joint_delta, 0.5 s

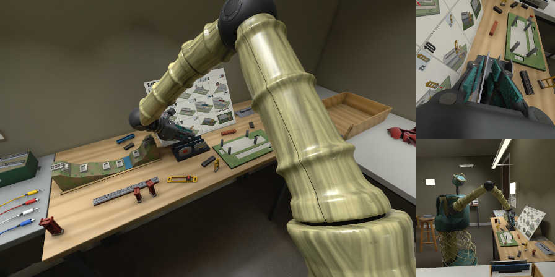R joints 125 8 31 95 99 85 147, 795 -204 63, 10 -78 -62, -99 -12 0, 20. Torso joints 532. Base. Head -22 38. Camera 131 -33 574, 73 -30 -61, -38 -93 0

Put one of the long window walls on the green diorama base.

R498500500500499498501500 B500500500
